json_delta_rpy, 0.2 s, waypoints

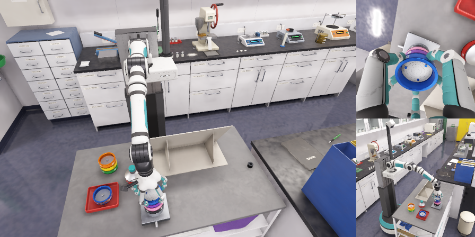R 811 -54 142, 8 5 -100, -82 57 -3, 83, tips 0 -47 146, 47 -14 146, 30 41 146, -29 41 146, -46 -14 146. Base. Camera 1287 -45 943, -75 17 -64, 23 97 -1

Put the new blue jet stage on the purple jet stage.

{"arm": {"position": {"x": 0.1, "y": 0.1, "z": -0.2}, "rotation": {"roll": 0.1, "pitch": -0.3, "yaw": -0.2}, "grip": 0.54, "thumb": {"thumb_x": 0.0, "thumb_y": -2.1, "thumb_z": 0.3}, "index": {"index_x": 1.0, "index_y": -0.5, "index_z": -0.4}, "middle": {"middle_x": 0.8, "middle_y": 1.0, "middle_z": -0.4}, "ring": {"ring_x": -0.9, "ring_y": 0.9, "ring_z": -0.4}, "little": {"little_x": -1.0, "little_y": -0.4, "little_z": -0.3}}, "base": {"forward": 0.2, "left": -0.6, "turn_left": 0.0}}
